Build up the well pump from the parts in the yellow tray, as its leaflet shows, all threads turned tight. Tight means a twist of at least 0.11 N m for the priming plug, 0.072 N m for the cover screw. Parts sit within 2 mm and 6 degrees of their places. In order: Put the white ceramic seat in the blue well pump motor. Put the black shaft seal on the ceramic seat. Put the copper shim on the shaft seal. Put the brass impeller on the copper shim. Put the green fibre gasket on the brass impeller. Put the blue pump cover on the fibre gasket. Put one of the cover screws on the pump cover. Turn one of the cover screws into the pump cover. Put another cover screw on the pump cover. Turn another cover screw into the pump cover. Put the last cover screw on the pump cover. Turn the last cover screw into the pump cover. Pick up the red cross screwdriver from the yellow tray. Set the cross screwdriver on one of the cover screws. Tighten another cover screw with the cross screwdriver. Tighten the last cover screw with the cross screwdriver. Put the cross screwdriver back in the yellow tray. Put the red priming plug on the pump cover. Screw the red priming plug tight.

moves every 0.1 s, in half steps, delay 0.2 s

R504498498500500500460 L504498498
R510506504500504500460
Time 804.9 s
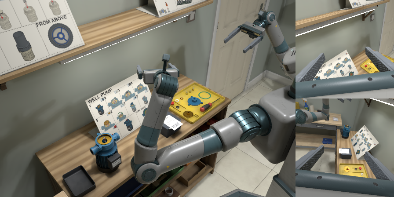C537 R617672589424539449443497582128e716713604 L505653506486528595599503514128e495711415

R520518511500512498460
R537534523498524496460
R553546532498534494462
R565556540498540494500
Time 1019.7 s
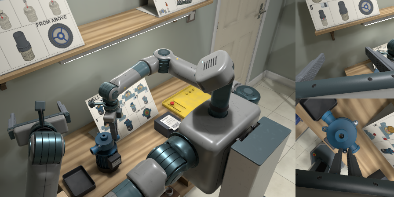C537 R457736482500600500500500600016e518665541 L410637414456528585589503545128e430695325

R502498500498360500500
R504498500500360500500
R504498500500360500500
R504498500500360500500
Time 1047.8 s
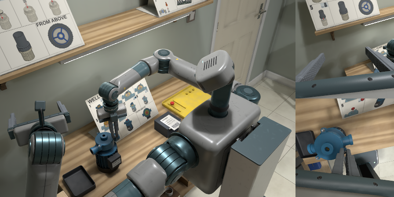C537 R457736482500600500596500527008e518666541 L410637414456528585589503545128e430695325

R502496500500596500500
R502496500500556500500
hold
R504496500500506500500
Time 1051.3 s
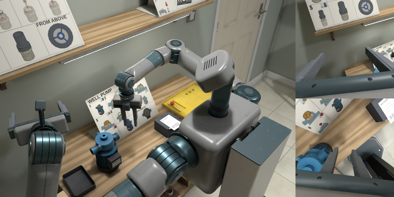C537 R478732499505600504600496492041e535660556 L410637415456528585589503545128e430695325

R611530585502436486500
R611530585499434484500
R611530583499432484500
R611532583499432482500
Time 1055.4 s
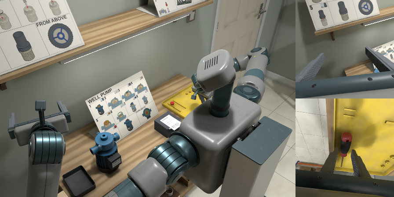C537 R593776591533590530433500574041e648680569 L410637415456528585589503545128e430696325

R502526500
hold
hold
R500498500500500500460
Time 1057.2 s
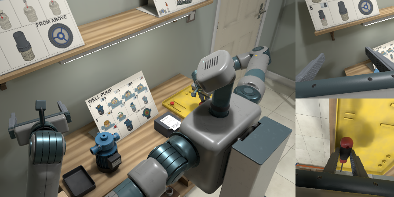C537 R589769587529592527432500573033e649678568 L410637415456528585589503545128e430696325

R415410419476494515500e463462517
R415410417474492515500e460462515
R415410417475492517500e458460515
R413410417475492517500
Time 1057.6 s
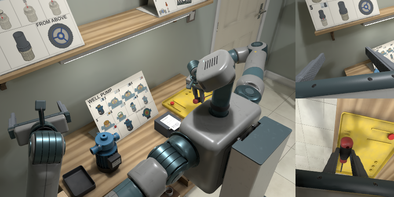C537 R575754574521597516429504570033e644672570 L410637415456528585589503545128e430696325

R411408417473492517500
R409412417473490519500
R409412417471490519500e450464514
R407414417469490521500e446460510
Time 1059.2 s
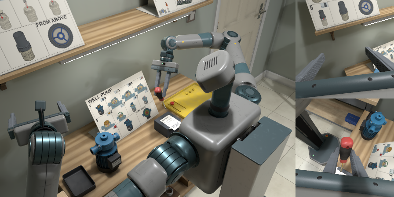C537 R510704519480578441410508542033e607660578 L410637414456528585589503545128e430696325

R386478440467490523500
R380480440471492519500
R374484440476494515500
R370486442482496513500e373528478
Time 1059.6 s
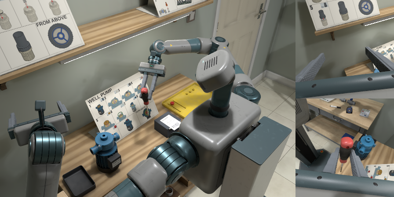C537 R492700508475561425406504534033e593668579 L410637415456528585589503545128e430696325

R370488446488498510500
R370488450
R370490452
R368490452
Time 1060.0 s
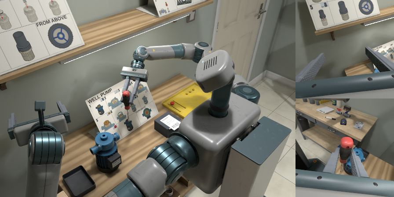C537 R469698498474551418405501531033e571674576 L409637414456528585589503545128e430696325

R372490454
R381490458e380490434
R405494465e406492443
R431498476e435494456
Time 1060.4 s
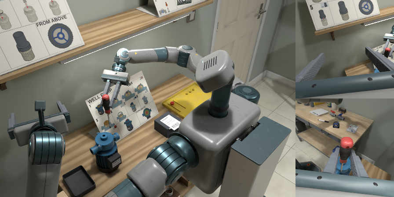C537 R447696490474550418405501531033e549674567 L409637414456528585589503545128e430695325

R464498487
hold
hold
hold
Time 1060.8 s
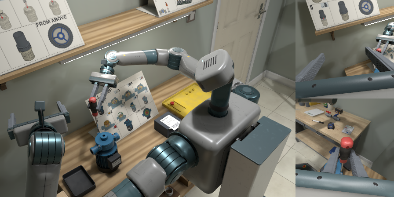C537 R435696486473550418405500531033e537673559 L409637414456528585589503545128e430695325

hold
hold
hold
hold
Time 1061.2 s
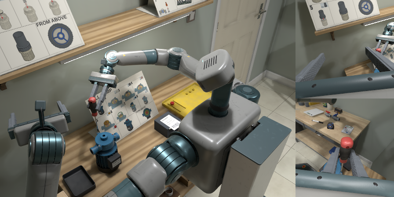C537 R435696486473550418405500532033e536672559 L410637414456528585589503545128e430695325

R506498502
hold
hold
hold
hold
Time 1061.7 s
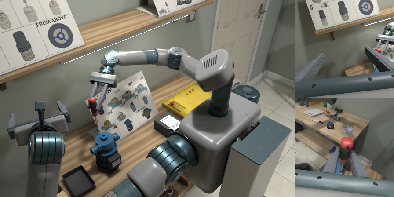C537 R435696486473550418405500532033e536672559 L410637414456528585589503545128e430696325

Re494516496
Re490532494
Re488548492 Le500504498
R504498500498500500500e484556489
Re484558487
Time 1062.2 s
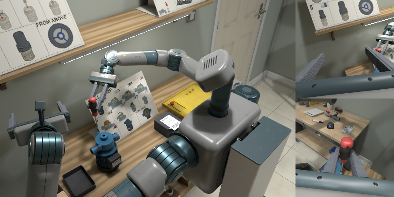C537 R435696486473551418405500532033e536674559 L410637414456528585589503545128e430695325

Re484556485
hold
hold
hold
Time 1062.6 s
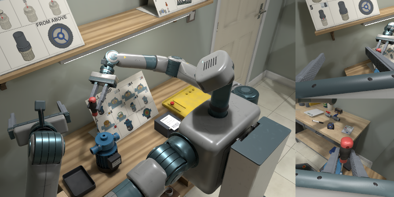C537 R435696486473550418405500532033e535684557 L410637414456528585589503545128e430695325

hold
hold
R504500500500496500500
R504504502500490500500
R502508504498486500500
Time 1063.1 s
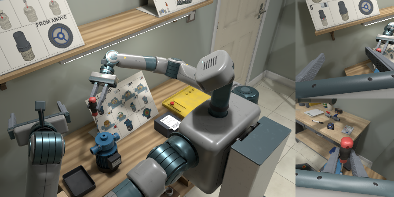C537 R435696486473550418405501531033e534686556 L410637414456528585589503545128e430695325

R502508504498486502500
R502508504498490502500
R504510502500494500500
R504510502
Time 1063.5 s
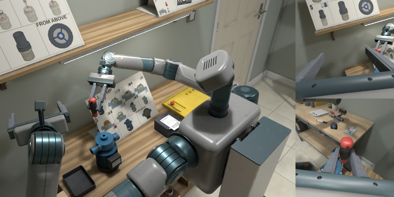C537 R435698487479549416403501524033e531687554 L409637414456528585589503545128e430695325

R504512500500498500500
hold
R504498500500500500500
hold
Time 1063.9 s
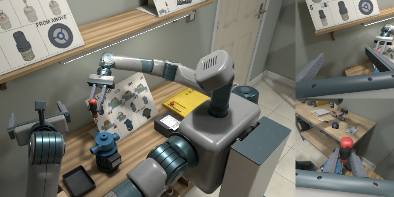C537 R435700487481549415403500522033e530687553 L410637414456528585589503545128e430695325

hold
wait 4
R504500500500508500500
R502504500500522500500
R502506502500536500500
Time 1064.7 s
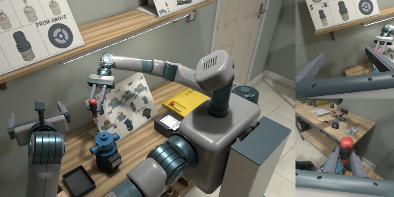C537 R435700487481549415403500523033e530688553 L410637414456528585589503545128e430695325

R502508502500542500500
R502508504500544500500
R500508500502544498500
R500506500502544498500
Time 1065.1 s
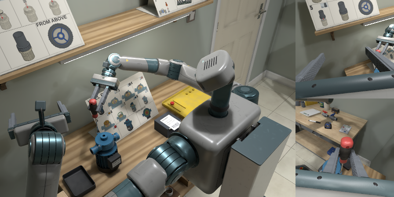C537 R435700487466549419408500539033e538689559 L410637414456528585589503545128e430695325

R500506500502544498500
R502506502502544498500
R502508504500544498500
R502508504500544498500
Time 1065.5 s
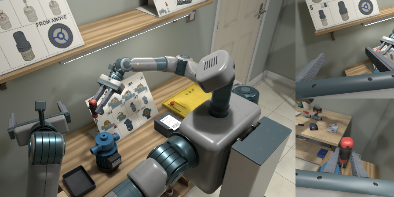C537 R434700487446549431421500561033e547686565 L410637414456528585589503545128e430696325

R502508506500544496500
R502508502502544496500
R502508502502544496500
R502508500502546496500
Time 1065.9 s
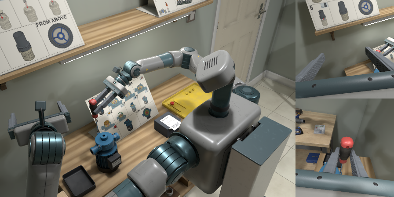C537 R434700487430548447439500579033e552676569 L410637414456528585589503545128e430696325

R500510502500546496500
R502508504498538498500
hold
hold
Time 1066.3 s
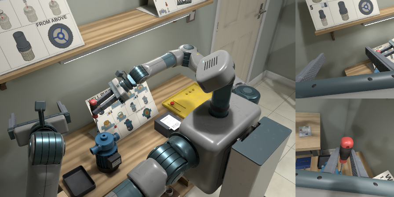C537 R434700487419549467461499592033e550674568 L410637414456528585589503545128e430696325

hold
hold
hold
R500506500500492496500
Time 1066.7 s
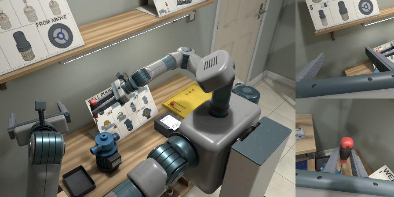C537 R434700488416548474470500595033e549676567 L410637415456528585589503545128e430695325

R500500500500484496500
R504492500500484498500
R504484500
R506476498
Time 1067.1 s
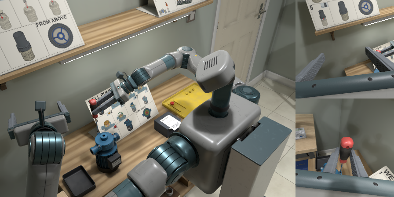C537 R434700488418549471466500594033e549675567 L410637414456528585589503545128e430696325

R504474498
hold
hold
hold
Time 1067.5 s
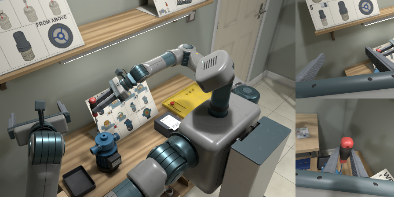C537 R434697488419549467463500593033e550672567 L410637414456528585589503545128e430695325

hold
hold
hold
R504498492500492500500
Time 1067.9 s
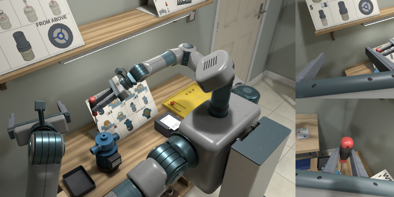C537 R434697488419549467463500593033e550671567 L410637415456528585589503545128e430695325

R504498486500482500500
R501498478500470500500
R499498472500460500500
R499496468500456500500
R499494468498454502500
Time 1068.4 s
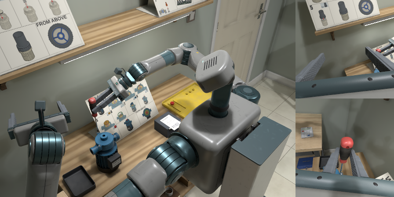C537 R434697486423550461455500589033e550670567 L410637414456528585589503545128e430695325

R501494468498452502500
R505496468498452502500
R507496466498450502500
R511496466498452502500
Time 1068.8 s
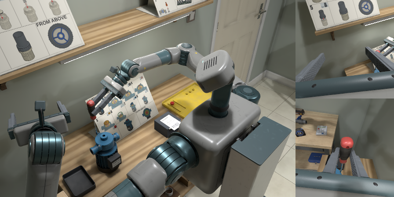C537 R433697481436550442433500574033e548672566 L410637414456528585589503545128e430695325

R513494464498450502500
R517494463500452502500
R519496465500452502500
R521496469500452502500
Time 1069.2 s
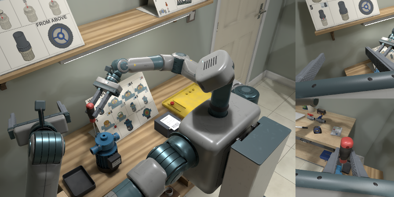C537 R434696475455549425415501552033e540682561 L410637415456528585589503545128e430695325

R521496469500452500500
R523496469500452500500
R523498471500452500500
R525498473500456502500
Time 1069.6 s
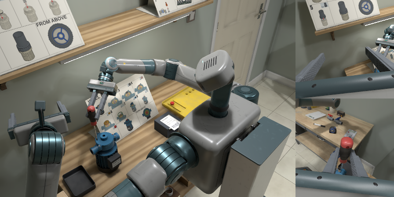C537 R436696470477549416403500526033e530686553 L410637414456528585589503545128e430695325

R521496479500464502500
R514496486500474500500
R510496492500486500500
R508498496
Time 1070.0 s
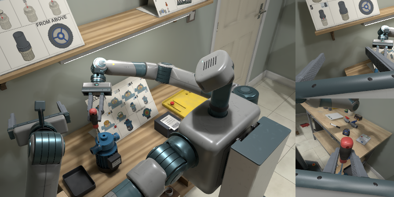C537 R440696465500549413400500500033e520685543 L409637414456528585589503545128e430695325

hold
hold
hold
hold
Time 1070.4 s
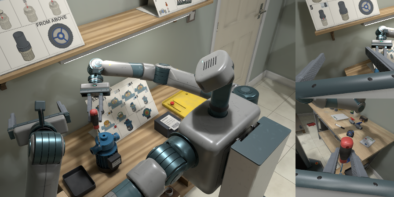C537 R441696464505549413400500494033e518685541 L410637414456528585589503545128e430695325

R502500500
R502504502
R502508502
R500510504
R500510504
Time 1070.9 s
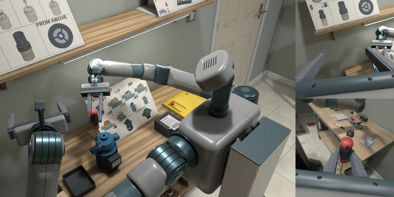C537 R441696464505549413400500494033e518685541 L410637414456528585589503545128e430695325

R502510502
R502512500
R504512500
R504510500
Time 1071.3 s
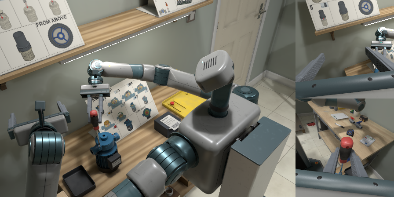C537 R440698465505549413400500494033e518686540 L410637414456528585589503545128e430695325

R504498500
hold
hold
hold
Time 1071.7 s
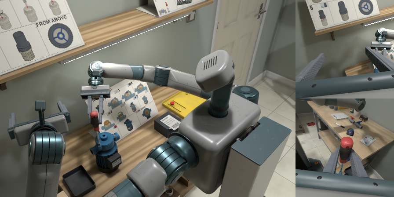C537 R440700465505548413400500494033e518687541 L410637414456528585589503545128e430695325

hold
hold
hold
hold
R502498500500504500500
